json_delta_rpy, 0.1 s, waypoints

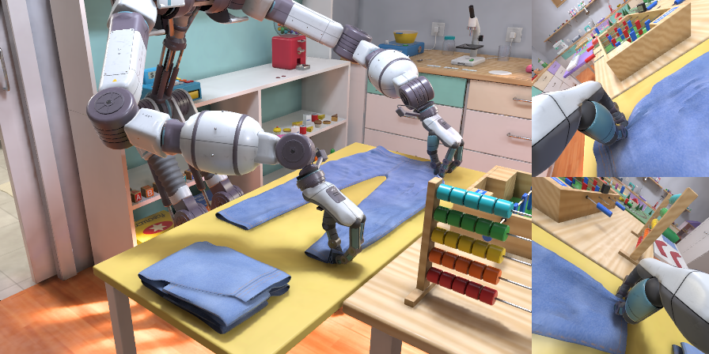R 849 -361 20, -1 -1 -100, 100 -6 -1, 0, tips 23 51 151, 30 70 154, 6 66 153. L 855 239 22, 0 0 -100, -100 6 0, 0, tips 22 -46 154, 31 -63 155, 6 -59 153. Base. Camera 1345 -1261 635, -57 73 -39, 79 61 -2

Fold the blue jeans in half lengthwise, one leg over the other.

{"right": {"position": {"x": -1.2, "y": -0.1, "z": 5.1}, "rotation": {"roll": -0.1, "pitch": 0.2, "yaw": -0.3}, "thumb": {"thumb_x": 1.9, "thumb_y": 23.6, "thumb_z": -10.0}, "index": {"index_x": -0.9, "index_y": -19.7, "index_z": -8.1}, "middle": {"middle_x": 0.5, "middle_y": -6.0, "middle_z": -2.9}}, "left": {"position": {"x": -0.8, "y": 1.0, "z": 4.2}, "rotation": {"roll": 0.1, "pitch": 0.0, "yaw": 0.0}, "thumb": {"thumb_x": 3.6, "thumb_y": -33.5, "thumb_z": -14.5}, "index": {"index_x": -3.4, "index_y": 23.7, "index_z": -11.0}, "middle": {"middle_x": 1.0, "middle_y": 6.9, "middle_z": -3.9}}, "base": {"forward": 0.7, "left": 0.3, "turn_left": 0.0}}
